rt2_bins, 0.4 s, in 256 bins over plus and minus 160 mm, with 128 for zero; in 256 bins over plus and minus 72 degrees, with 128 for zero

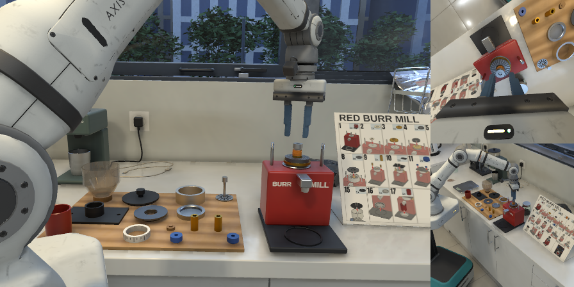R 619 286 1033, 1 1 -100, -68 73 0, 30. Base. Camera 154 -308 1158, 39 90 -21, 92 -39 2

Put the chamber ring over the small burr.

0 99 159 130 128 128 154 65 128 128 128
